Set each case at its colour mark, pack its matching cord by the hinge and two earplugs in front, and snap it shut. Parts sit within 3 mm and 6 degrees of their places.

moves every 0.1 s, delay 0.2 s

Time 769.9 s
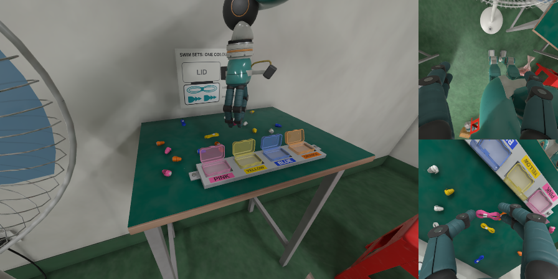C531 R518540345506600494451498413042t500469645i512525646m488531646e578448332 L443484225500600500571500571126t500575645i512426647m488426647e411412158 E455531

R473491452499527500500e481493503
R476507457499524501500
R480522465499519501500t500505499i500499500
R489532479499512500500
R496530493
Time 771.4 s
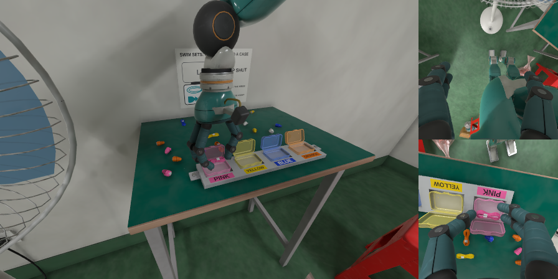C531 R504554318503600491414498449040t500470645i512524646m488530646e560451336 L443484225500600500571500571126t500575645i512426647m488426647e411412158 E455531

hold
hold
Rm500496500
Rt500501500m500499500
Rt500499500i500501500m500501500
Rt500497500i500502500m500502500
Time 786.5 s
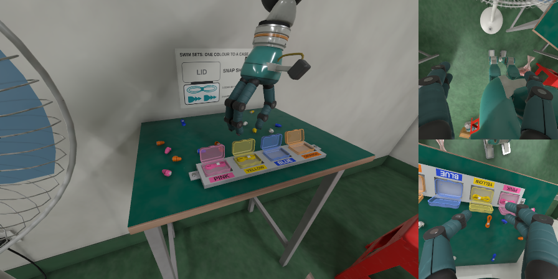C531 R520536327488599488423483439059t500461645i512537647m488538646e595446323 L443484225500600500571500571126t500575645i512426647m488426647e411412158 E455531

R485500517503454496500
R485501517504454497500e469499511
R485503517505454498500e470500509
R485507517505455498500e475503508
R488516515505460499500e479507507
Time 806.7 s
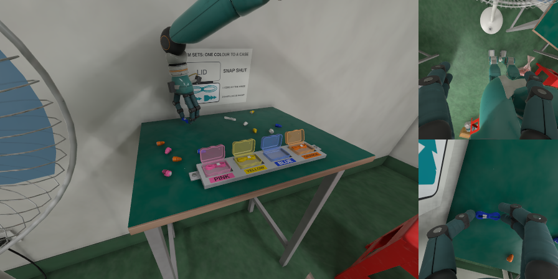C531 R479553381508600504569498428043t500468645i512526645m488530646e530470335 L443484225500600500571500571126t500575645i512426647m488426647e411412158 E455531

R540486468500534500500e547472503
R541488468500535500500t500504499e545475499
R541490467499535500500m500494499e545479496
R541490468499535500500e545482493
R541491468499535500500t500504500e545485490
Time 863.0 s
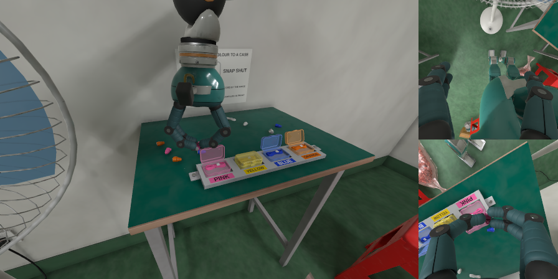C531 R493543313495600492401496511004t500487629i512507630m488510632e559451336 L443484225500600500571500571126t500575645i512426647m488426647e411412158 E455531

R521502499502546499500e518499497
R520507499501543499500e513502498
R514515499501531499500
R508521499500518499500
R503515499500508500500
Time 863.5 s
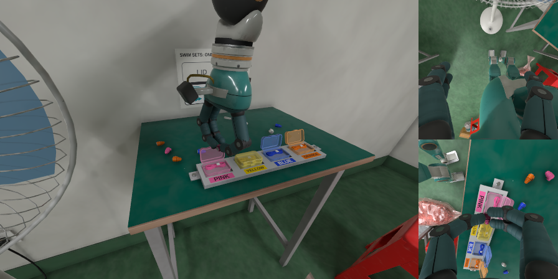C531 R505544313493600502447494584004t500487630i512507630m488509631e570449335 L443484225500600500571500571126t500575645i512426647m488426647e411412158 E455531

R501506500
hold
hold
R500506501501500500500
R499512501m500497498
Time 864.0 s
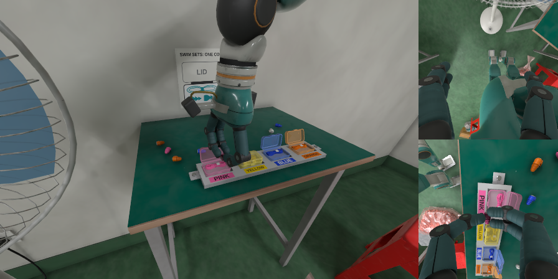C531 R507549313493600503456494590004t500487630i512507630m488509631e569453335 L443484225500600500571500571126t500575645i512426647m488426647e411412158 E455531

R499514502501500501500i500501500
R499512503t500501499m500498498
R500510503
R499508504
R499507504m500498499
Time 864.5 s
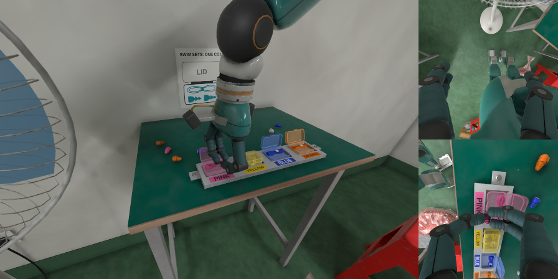C531 R506555314493600505456493590004t500487630i512507630m488509631e568456336 L443484225500600500571500571126t500575645i512426647m488426647e411412158 E455531

R499506503
R499505501
R499504500
R500502500
hold
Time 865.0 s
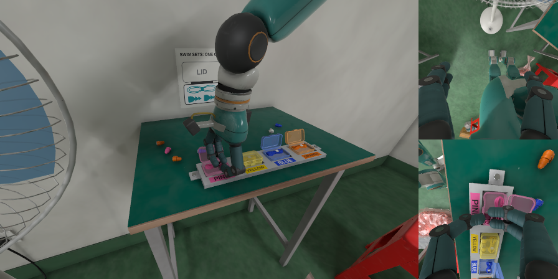C531 R506558315493600505456493590005t500487630i512507630m488509631e567458337 L443484225500600500571500571126t500575645i512426647m488426647e411412158 E455531

hold
Rm500499500
Rt500500499m500499500
Rt500498500i500502500m500502500
Rt500497500i500503500m500503500
Ri500504500m500504499
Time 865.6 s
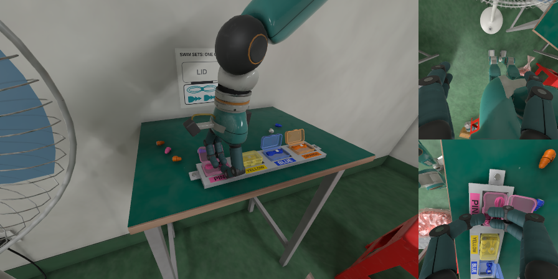C531 R506559316493600505456493590005t500487630i512507630m488510631e567458337 L443484225500600500571500571126t500575645i512426647m488426647e411412158 E455531

Rt500501500i500504500
Rt500501500m500501500
Ri500502501
R500499500
hold
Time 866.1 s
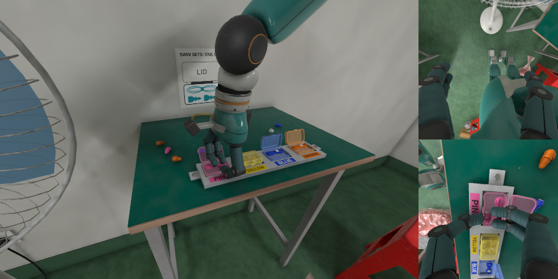C531 R506559316493600505456493590010t500485630i512512630m488513630e567458337 L443484225500600500571500571126t500575645i512426647m488426647e411412158 E455531

R500497500
R500496499t500501500
R500492499
R500487500
R500477501500499499500
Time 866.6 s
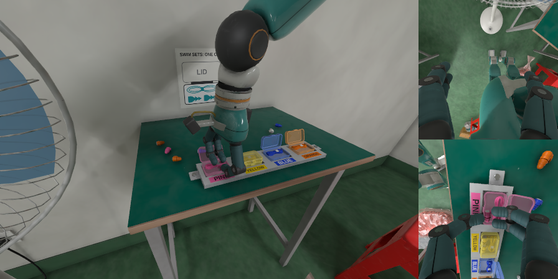C531 R506557315493600504456493590010t500486630i512513631m488513631e567458337 L443484225500600500571500571126t500575645i512426647m488426647e411412158 E455531

R500466500e509479494
R496466502500488500500
R491478506499470500500
R488492509499457500500
R485497510499452500500
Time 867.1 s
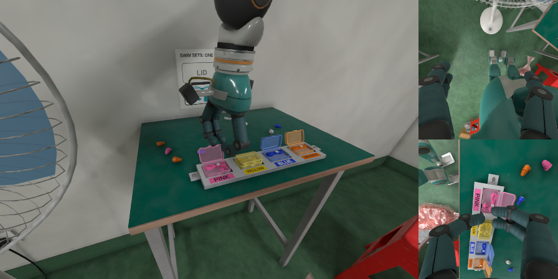C531 R505544316492600504445493583010t500486630i512513631m488513631e571450334 L443484225500600500571500571126t500575645i512426647m488426647e411412158 E455531

R485499510499451500500
R486500509498451500500e485500503
R486502509499451499500e483500504
R485503509499451499500e480503504
R485502509499451499500e479505503
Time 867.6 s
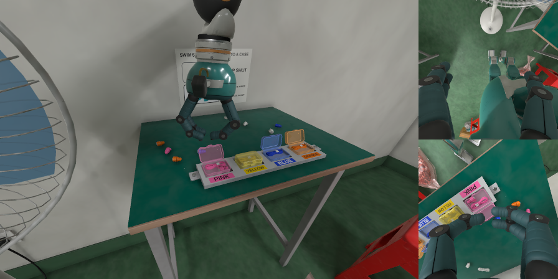C531 R497542321494600494401494510010t500486630i512513631m488513631e567449335 L443484225500600500571500571126t500575645i512426647m488426647e411412158 E455531

R485504509499451499500e478506503
R485505508499451499500e477507503
R485504508500451499500e477507502
R486504509500451499500e477507501
R486504509500451499500e477506500
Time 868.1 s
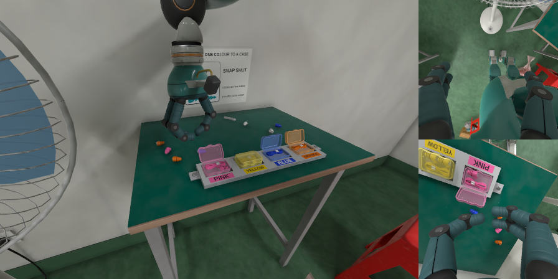C531 R490544325503599490430495428010t500486630i512513631m488513631e555452337 L443484225500600500571500571126t500575645i512426647m488426647e411412158 E455531

R486505508500452499500e477507499
R485505508501452499500e479507499
R485505508501451499500e480506498
R486507507501451499500e482506498
R485506508501451499500e485505498
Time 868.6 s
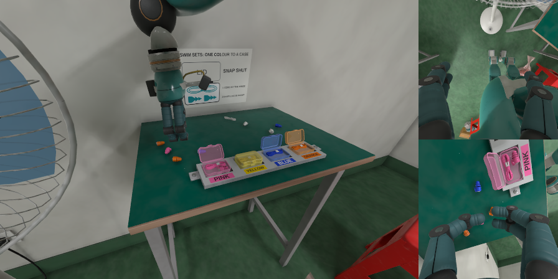C531 R482546330511599498513496401010t500486630i512513631m488513631e543456337 L443484225500600500571500571126t500575645i512426647m488426647e411412158 E455531

R486508508501452499500e487506498
R486508508501452500500e490505499
R486509508501452500500e493505499
R489512506501456500500e494507499
R490512505501465500500
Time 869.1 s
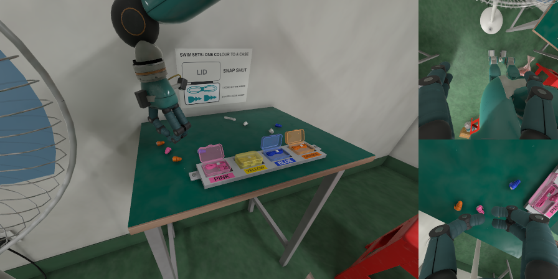C531 R475549334510599508581497441010t500486630i512513631m488513631e535459336 L443484225500600500571500571126t500575645i512426647m488426647e411412158 E455531

R494510504501477500500
R498506502500489500500
hold
hold
hold
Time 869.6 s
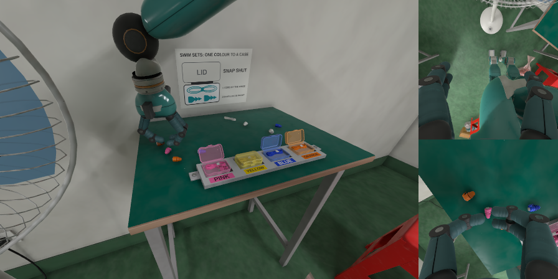C531 R470555337504599514600497492010t500486630i512513631m488513631e533462336 L443484225500600500571500571126t500575645i512426647m488426647e411412158 E455531

R500510499500498501500t500494500i500506500m500505500
R499519499500496501500
R500519500m500505500
R500512501i500502500
R500507500
hold
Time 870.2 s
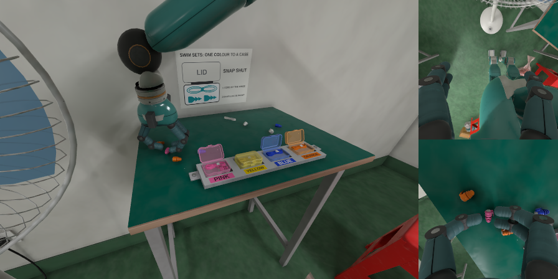C531 R470561337503599514600498495020t500481630i512518631m488517631e532466336 L443484225500600500571500571126t500575645i512426647m488426647e411412158 E455531

hold
hold
R500501500
R500502500
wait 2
R500499500500502500500t500505500i500496500m500496501
R500497499500503500500t500506500i500495500
R500497500i500495500m500495500
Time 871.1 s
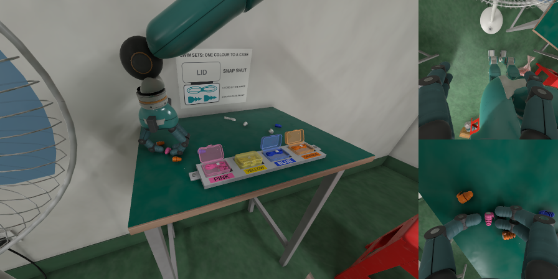C531 R470563337503599514600498495021t500480630i512519631m488518630e532467336 L443484225500600500571500571126t500575645i512426647m488426647e411412158 E455531

R500498500501501500500t500504500i500495500m500495500
R500499500i500495500m500495500
Rt500503500i500495500m500495500
Rt500503500i500495500m500495500
Rt500499499i500499499m500499499
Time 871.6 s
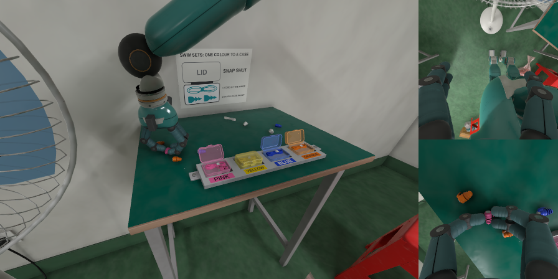C531 R470562337503599514600498492008t500487630i512512631m488512631e532466335 L443484225500600500571500571126t500575645i512426647m488426647e411412158 E455531

Rt500501498i500499498m500498498
R500500500m500499498
R500498500t500503499i500498499m500498499
R500496500i500498500
R500493500
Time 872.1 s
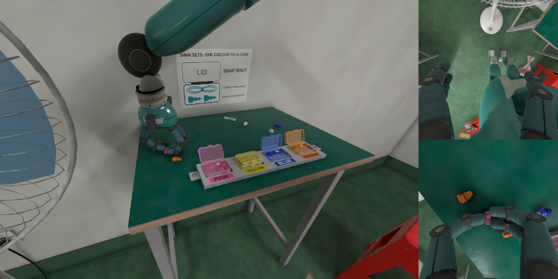C531 R470561337503599514600498492005t500487629i512510630m488510630e532466335 L443484225500600500571500571126t500575645i512426647m488426647e411412158 E455531

R500492500t500502499
hold
hold
R500500500
hold
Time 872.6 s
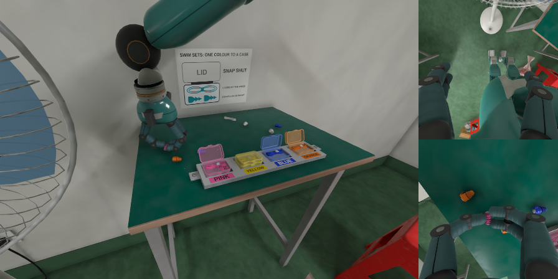C531 R470559337503599514600498492005t500488629i512509631m488510631e533465336 L443484225500600500571500571126t500575645i512426647m488426647e411412158 E455531

R500499500
R500495500
R501490500500502500500
R502487498499511500500
R504488496499521500500e500491500
R507489494499533500500e501491500
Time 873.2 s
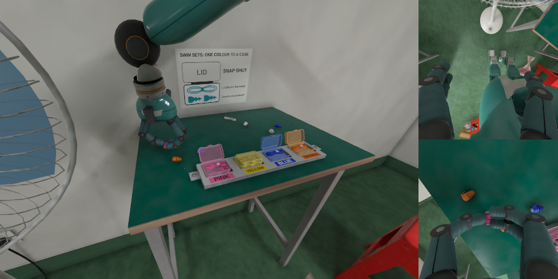C531 R470557337503599514600498492005t500488629i512509631m488510631e534463336 L443484225500600500571500571126t500575645i512426647m488426647e411412158 E455531

R510489493499542500500e503493500
R511489492499547500500e506494501
R512491491499548500500e507495501
R512494491499548500500e509496502
R511492492499549501500e512494502
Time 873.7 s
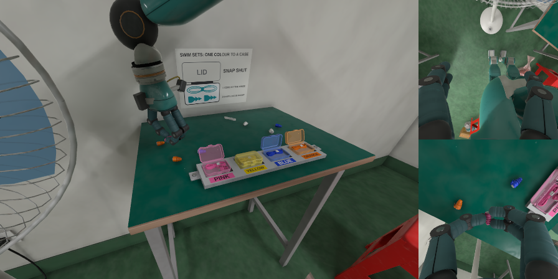C531 R475550333510599508575498434005t500488629i512509631m488510631e535459336 L443484225500600500571500571126t500575645i512426647m488426647e411412158 E455531

R512495491499549501500e514495502
R512494492500549501500e516494501
R512494491500548501500e517494501
R512495491500548501500e519494501
R512496491499548501500e519494501
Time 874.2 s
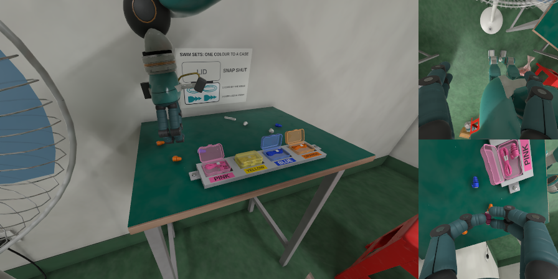C531 R481546328510599496495497400005t500488629i512509631m488510631e542456337 L443484225500600500571500571126t500575645i512426647m488426647e411412158 E455531

R511496491500549501500e519492500
R512497491500549501500
R512496491500549501500
R513497491500549501500
R512498491501548500500e516492498
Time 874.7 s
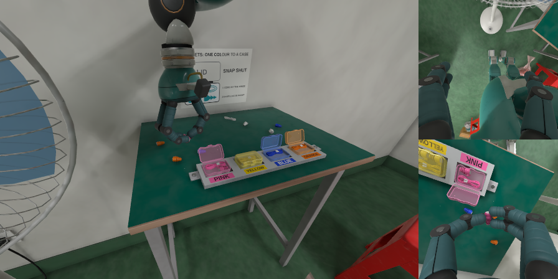C531 R487544323501600491419496442005t500488629i512509631m488510631e552453337 L443484225500600500571500571126t500575645i512426647m488426647e411412158 E455531

R512498490501548500500
R512498490501549500500
R512499490501549500500
R512500490500549500500
R511502490500549500500e506499499
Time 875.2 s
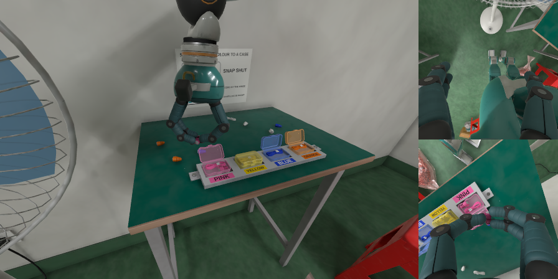C531 R494543318493600495404495528005t500488629i512509631m488510631e562450336 L443484225500600500571500571126t500575645i512426647m488426647e411412158 E455531

R510506491501546500500t500501500i500498499m500497499e501500500
R507514493501533500500
R504521496500518500500
R502515498500508500500
R501505500
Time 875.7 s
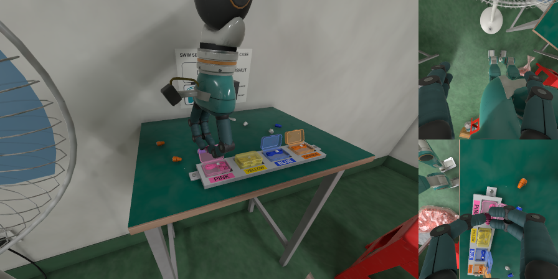C531 R499546313492600502453494588005t500488630i512509631m488510631e564451336 L443484225500600500571500571126t500575645i512426647m488426647e411412158 E455531

R500500500
hold
R500502500
R500510501500498500500i500499499m500498499
R500517502501496499500
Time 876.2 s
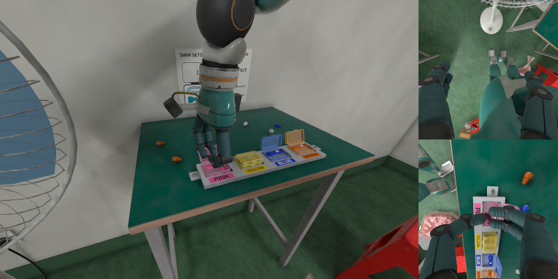C531 R500550313492600503460494591005t500487630i512509631m488509631e563453337 L443484225500600500571500571126t500575645i512426647m488426647e411412158 E455531

R500519501t500501499m500499499
R500516501500499500500
R500511500
R501507500
hold
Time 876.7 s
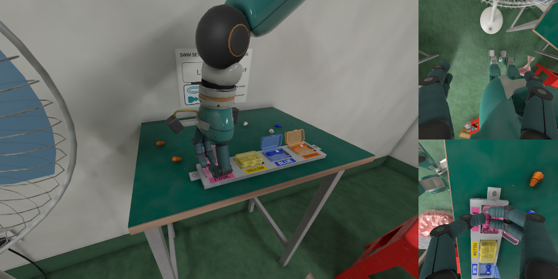C531 R500557313493600503456494590005t500487630i512509631m488509631e560458337 L443484225500600500571500571126t500575645i512426647m488426647e411412158 E455531

R500501500
hold
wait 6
Rt500501500i500500499m500499500
Rt500499500i500499500m500499500
Rt500498500i500502500m500502500
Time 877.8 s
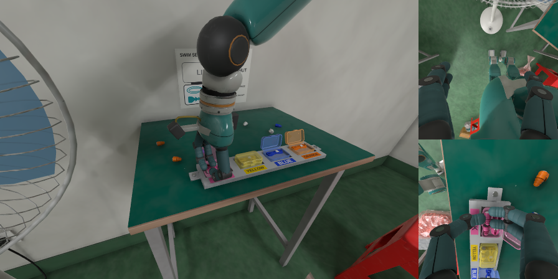C531 R500559314493600503456494590005t500487629i512509631m488510631e560459338 L443484225500600500571500571126t500575645i512426647m488426647e411412158 E455531

Rt500497500i500503500m500503500
hold
hold
hold
hold
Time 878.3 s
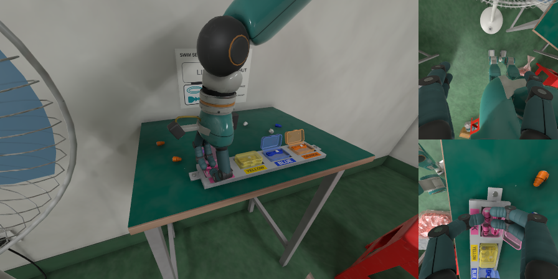C531 R500559314493600503456494590009t500485629i512511630m488512631e560459338 L443484225500600500571500571126t500575645i512426647m488426647e411412158 E455531

R500499500
R500498500
R500497500t500501500i500501500
R500497499
R500494499i500501500
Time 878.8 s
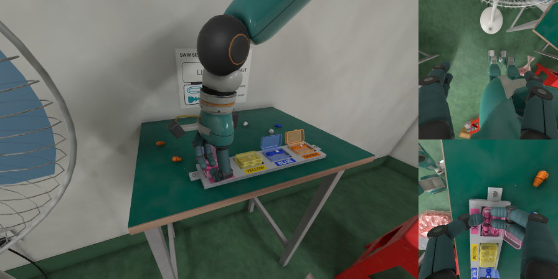C531 R500559313493600503456494590011t500484629i512512630m488512631e560459338 L443484225500600500571500571126t500575645i512426647m488426647e411412158 E455531

R500490500
R503487501500496499500
R507486503499489498500e507486497
R510488505499484497500
R512491506499480496500
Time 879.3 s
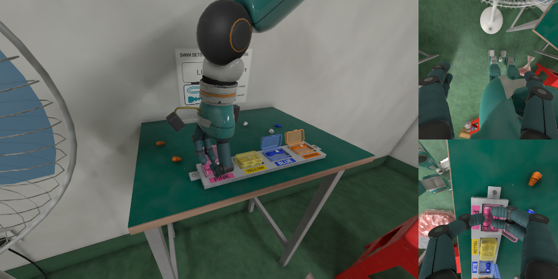C531 R500555313493600503454494589010t500485629i512513630m488512631e562456337 L443484225500600500571500571126t500575645i512426647m488426647e411412158 E455531

R513494505499481495500
R510496504499484496500
R506498503499489497500
R503499502
R501500500500499500500
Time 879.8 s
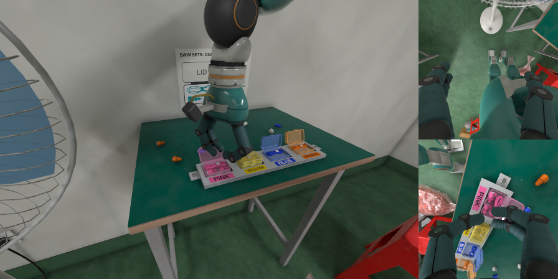C531 R506550315499600500430499572010t500485629i512513630m488513631e566451336 L443484225500600500571500571126t500575645i512426647m488426647e411412158 E455531

hold
hold
R500493500t500492500i500509500m500509500
R499486500500499500500t500484501i500517500m500517500
R496481499501493501500t500480504i500524508m500524507
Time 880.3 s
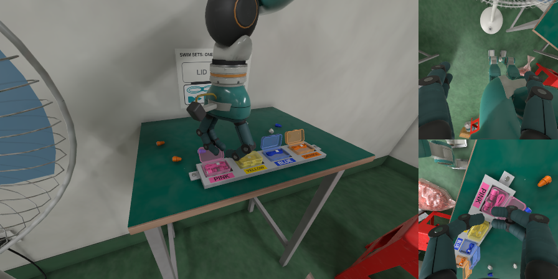C531 R507550316500600500425500567010t500485629i512513630m488513631e566451336 L443484225500600500571500571126t500575645i512426647m488426647e411412158 E455531

R492480499502485502500t500483508i500518508m500517507
R486484498503474504500m500511506
R481491496503464507500t500495504m500504502e494495499
R479498495502458508500
R478502496501458508500
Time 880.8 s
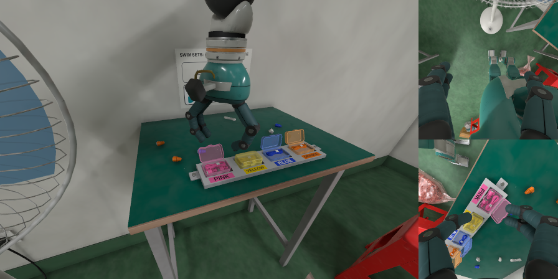C531 R504541316496600502413496549057t500463637i512537638m488536638e568447335 L443484225500600500571500571126t500575645i512426647m488426647e411412158 E455531

R479509497500459508500
R481515497499462508500
R488522498499476505500
R496525499e489511504
R500518499500499501500
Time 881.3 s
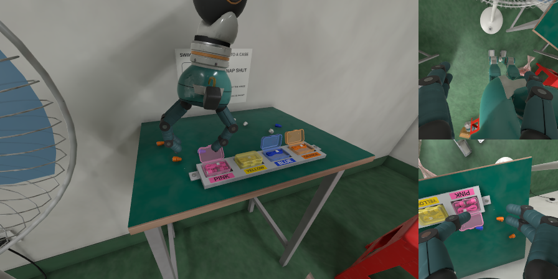C531 R492544313482598495405481476060t500461638i512538638m488538638e564450336 L443484225500600500571500571126t500575645i512426647m488426647e411412158 E455531

hold
hold
hold
R501507501
R502513502
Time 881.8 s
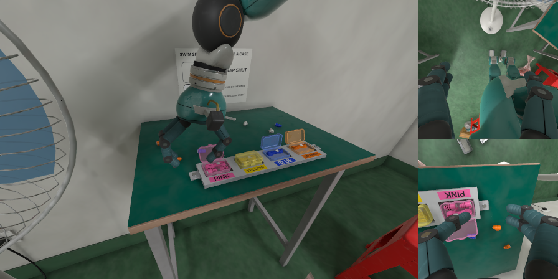C531 R491551313480598493407479469060t500461638i512538638m488538638e561453337 L443484225500600500571500571126t500575645i512426647m488426647e411412158 E455531

R502511501
R501506500
R500503499
hold
R501501499
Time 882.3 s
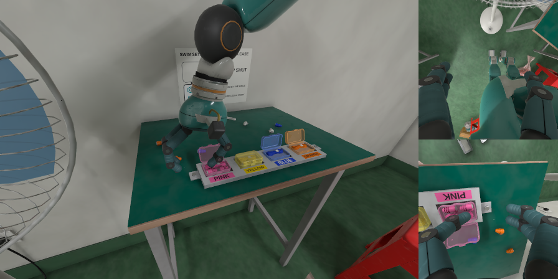C531 R491554313480598493407479469060t500461638i512538638m488538638e561455337 L443484225500600500571500571126t500575645i512426647m488426647e411412158 E455531

R501501499t500499500
hold
R500501499
hold
Rt500498500
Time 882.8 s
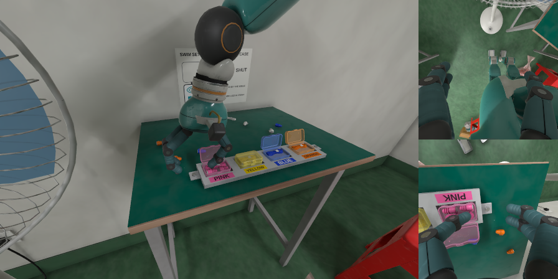C531 R492555313480598493407479469059t500462637i512538638m488538638e561455337 L443484225500600500571500571126t500575645i512426647m488426647e411412158 E455531

hold
hold
hold
Rt500498501
hold
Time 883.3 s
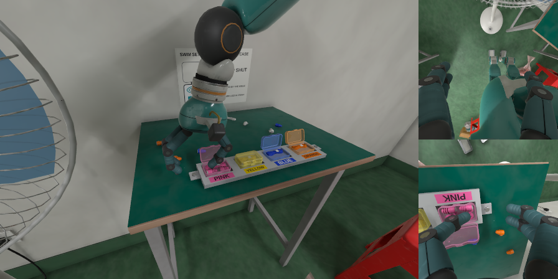C531 R491555313481598493407479469060t500461637i512538638m488538638e560455337 L443484225500600500571500571126t500575645i512426647m488426647e411412158 E455531

hold
hold
Rt500499501
hold
hold
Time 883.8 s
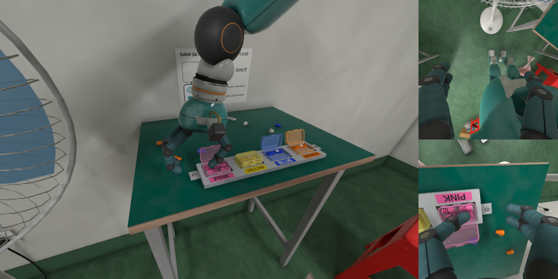C531 R491555313481598493407480469060t500461637i512538638m488538638e560455337 L443484225500600500571500571126t500575645i512426647m488426647e411412158 E455531

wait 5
R500501501
hold
R499501502
hold
R499501502
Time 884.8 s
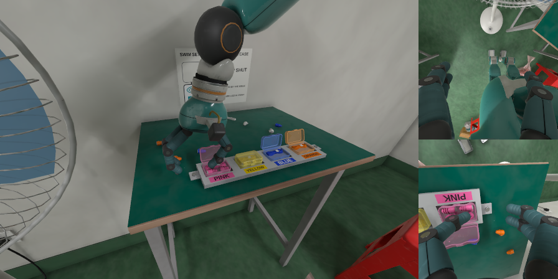C531 R492555313481598493407480469060t500461638i512538638m488538638e560455337 L443484225500600500571500571126t500575645i512426647m488426647e411412158 E455531

R500500502t500498501
hold
R500499501
R499498500
R499496500t500499500
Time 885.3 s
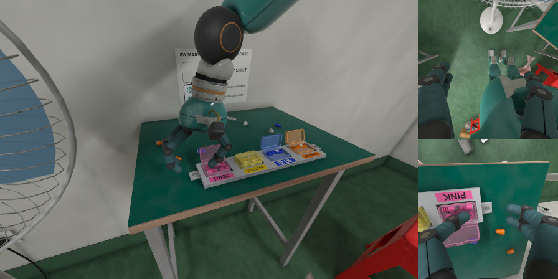C531 R491555314481598493407480469060t500461638i512538638m488538638e561455337 L443484225500600500571500571126t500575645i512426647m488426647e411412158 E455531

R500495501t500500499
Rt500501499
R500499500
Rt500501500
hold
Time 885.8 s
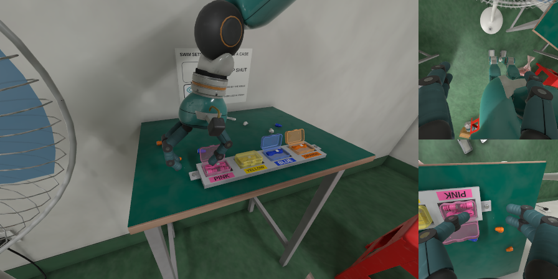C531 R491553314480598493407479469061t500460638i512538638m488538638e561454337 L443484225500600500571500571126t500575645i512426647m488426647e411412158 E455531

R500499500t500503498i500496495m500496495
R500493500t500512492i500488492m500488492
R500485500500501500500m500488493
R501477501501506499500t500508495i500490497m500490497
R503474501501513497500i500494499m500494499
R506480502500526495500t500502500i500494500m500495500e503488497
